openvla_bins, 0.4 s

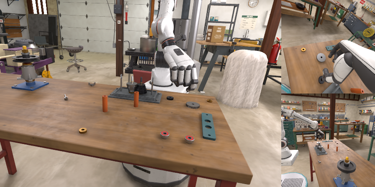R 192 -25 833, 5 91 41, 45 35 -82, 34, tips 22 28 162, 22 105 164, 9 62 105, -14 57 94, -31 55 85. Base. Camera 334, 5 -94 -35

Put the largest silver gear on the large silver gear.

157 151 126 127 124 127 40 129 136 127 129 120 126 128 128 124 128 128 125 128 128 125 128 128 128
